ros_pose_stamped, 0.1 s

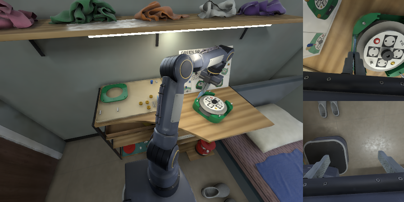R 329 -348 842, 0 0 -100, 0 -100 0, 110. L 415 495 882, -5 -3 -100, 45 -89 0, 3. Base. Head 78 47. Camera -13 79 1309, 14 67 -73, 98 -20 0
right_pose: {position: {x: 0.3287, y: -0.3481, z: 0.8418}, orientation: {x: -1.000, y: 0.000, z: 0.001, w: 0.000}}
right_gripper: {position: 0.1100}
left_pose: {position: {x: 0.4149, y: 0.4950, z: 0.8815}, orientation: {x: 0.973, y: 0.230, z: -0.028, w: 0.008}}
left_gripper: {position: 0.0028}
base: {forward: 0.0000, left: 0.0000, turn_left: 0.000}
head: {pan: 1.370, tilt: 0.821}

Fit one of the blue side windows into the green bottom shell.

right_pose: {position: {x: 0.3285, y: -0.3482, z: 0.8418}, orientation: {x: -1.000, y: 0.000, z: 0.001, w: 0.001}}
left_pose: {position: {x: 0.4148, y: 0.4954, z: 0.8777}, orientation: {x: 0.973, y: 0.230, z: -0.023, w: 0.006}}
left_gripper: {position: 0.0000}
base: {forward: 0.0001, left: 0.0000, turn_left: 0.000}
head: {pan: 1.369, tilt: 0.821}
